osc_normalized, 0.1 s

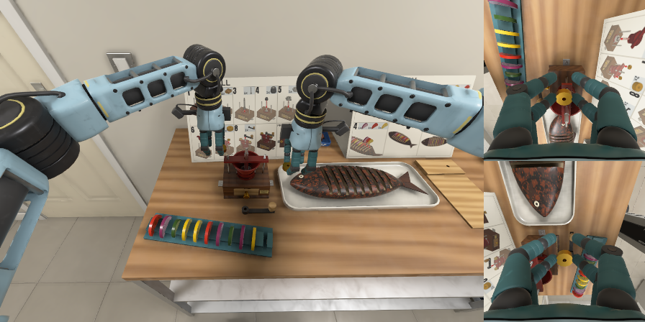R 477 -140 184, -1 0 -100, -100 -2 1, 21, tips 19 -19 131, 19 19 131, -19 19 131, -19 -19 131. L 549 75 182, -1 0 -100, 100 1 -1, 20, tips 19 18 131, 19 -18 131, -19 -20 131, -19 19 131. Base. Head 0 46. Camera 136 -1 553, 69 0 -72, 0 -100 0

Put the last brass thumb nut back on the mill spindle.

[0.111, 0.069, 0.000, 0.000, 0.000, 0.000, 0.62, 0.000, 0.000, 0.000, 0.000, 0.000, 0.000, 0.000, 0.000, 0.000, 0.000, 0.000, 0.000, 0.003, -0.006, -0.004, 0.000, 0.000, 0.000, 0.63, 0.000, 0.000, 0.000, 0.000, 0.000, 0.000, 0.000, 0.000, 0.000, 0.000, 0.000, 0.000, 0.000, 0.000, 0.000, 0.000, 0.000]
